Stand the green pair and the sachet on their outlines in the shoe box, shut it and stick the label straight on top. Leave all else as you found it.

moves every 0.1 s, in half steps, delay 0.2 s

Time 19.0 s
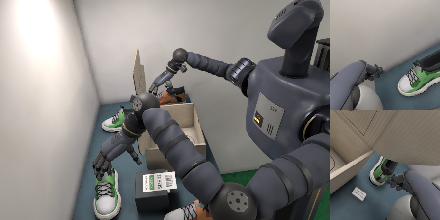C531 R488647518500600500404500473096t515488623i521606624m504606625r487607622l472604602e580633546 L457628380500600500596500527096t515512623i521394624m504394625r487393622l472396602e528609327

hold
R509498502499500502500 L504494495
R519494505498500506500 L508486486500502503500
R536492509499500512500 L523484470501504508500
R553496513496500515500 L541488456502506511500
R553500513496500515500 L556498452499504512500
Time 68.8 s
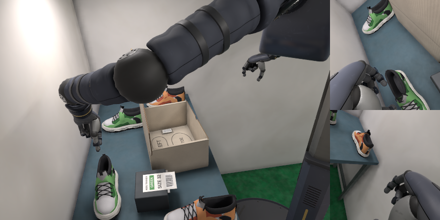C531 R599630523489599508423486562037t515511624i515583625m506544574r490540566l479539559e696550504 L436628400507594466517466408025t515481624i516426625m506457575r490460566l479461559e489544347

L496528492497504500500
L500514497
hold
hold
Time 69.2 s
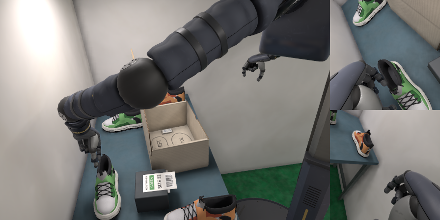C531 R599630523489599508423486562037t515511624i515583625m506544574r490540566l479539559e696550504 L434637397506593463513463408025t515481624i516426625m506457575r490460566l479461559e488548350

hold
L499506502
L499514502
L500528500
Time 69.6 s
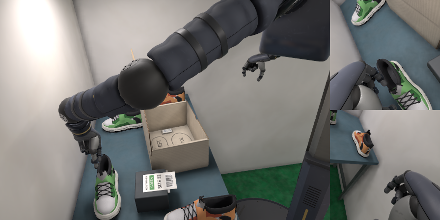C531 R599630523489599508423486562037t515511624i515583625m506544574r490540566l479539559e696550504 L434638397506593463513463408025t515481624i516426625m506457575r490460566l479461559e488548350

L498538499500498503500
L500544497
L500544497
L498538499
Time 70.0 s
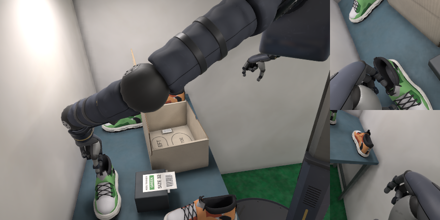C531 R599630523489599508423486562037t515511624i515583625m506544574r490540566l479539559e696550504 L434645396505593463515463408025t515481624i516426625m506457575r490460566l479461559e489553354

L499530502
L502522501
L501512498
hold
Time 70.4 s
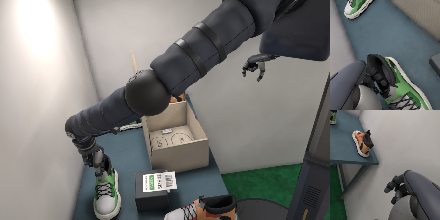C531 R599630523489599508423486562037t515511624i515583625m506544574r490540566l479539559e696550504 L434652396505593463515463408025t515481624i516426625m506457575r490460566l479461559e489556357

L500502500
Lt500496500i500503500
L500500500t500495500i500504500
hold
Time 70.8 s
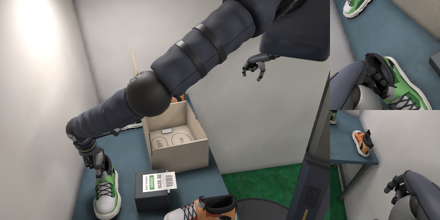C531 R599630523489599508423486562037t515511624i515583625m506544574r490540566l479539559e696550504 L434653396505593463515463408025t515481624i516426625m506457575r490460566l479461559e489557358

Lt500496500i500504500
Lt500497500i500504500
Lt500497500
Lt499497500i499504500
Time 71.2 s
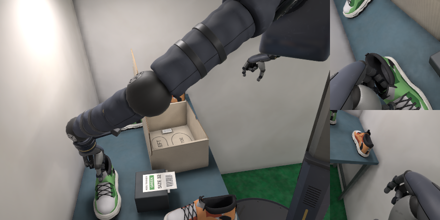C531 R599630523489599508423486562037t515511624i515583625m506544574r490540566l479539559e696550504 L434653396505593463515463408016t515475624i516431625m506457575r490460566l479461559e489557358

Lt499496500i499504500
Lt500496500i500504500
Lt500496500i500505500
Lt500496500i500505500
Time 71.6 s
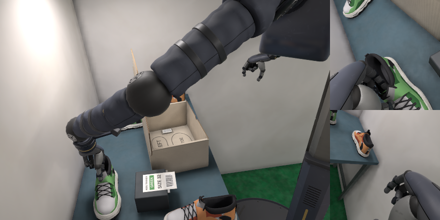C531 R599630523489599508423486562037t515511624i515583625m506544574r490540566l479539559e696550504 L434653396505593463515463408010t515470624i515435625m506457575r490460566l479461559e489557358

Lt500496500i500503500
Lt501496499i501505499m500500499
Lt502486495i503514495m500500497r500500498l500499498
Lt502478491i504523490r500500497l501500497
Lt502476491i504524490m500500497r500500497l501499497
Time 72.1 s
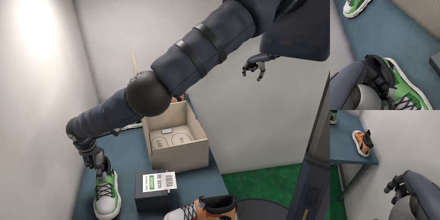C531 R599630523489599508423486562037t515511624i515583625m506544574r490540566l479539559e696550504 L434653396505593463515463408006t515468624i516438626m506457573r490460565l479461559e489557358

Lm500500497r500500497l501499497
Lt503476491m500500497r500500497
Li501523490m500500497r500500497l500500498
Lt502480493i499520492m500500497r500500497l500500498
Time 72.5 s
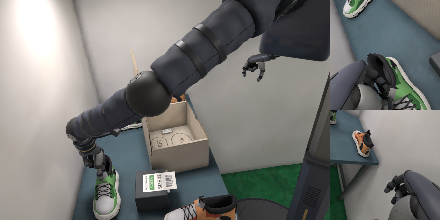C531 R599630523489599508423486562037t515511624i515583625m506544574r490540566l479539559e696550504 L434653396505593463515463408004t515466624i520440625m506456570r490460561l479460555e490557358

Lt502488496i498513495m500500497l500500498
L500496500t503490497i498510497m500500497r500499497l500499498
L502484497498502499500t504490497m500500497l500499498
L503468492498506499500
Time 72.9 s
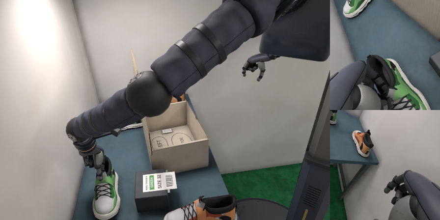C531 R599630523489599508423486562037t515511624i515583625m506544574r490540566l479539559e696550504 L434653396505593463515463408004t515467624i516439625m506456566r490460558l479460553e490557358

L509446479500514497500t501490497m500499498r500499499l500499499
L516428462498520496500t500489497i502513496
L527428445495526494500t500486496i502515495m500499499r499498499e505442441
L535438434494530491500t500484494i503518493
